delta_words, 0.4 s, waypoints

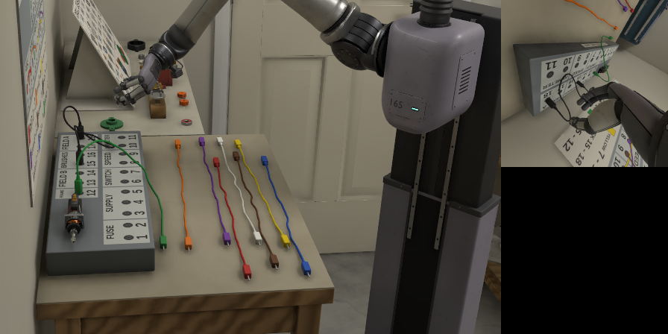R -266 670 1785, -89 44 -6, 18 23 -96, 23, tips 13 22 105, 20 57 105, 5 57 105, -8 34 56. Base. Camera 1700, 2 42 91, 100 -5 0

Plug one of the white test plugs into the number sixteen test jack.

R right 70 up 1 away 25 tipaway 17 ccw 19 tipright 17 close 1t500499500i500500500m500500500r500500500 B500500500
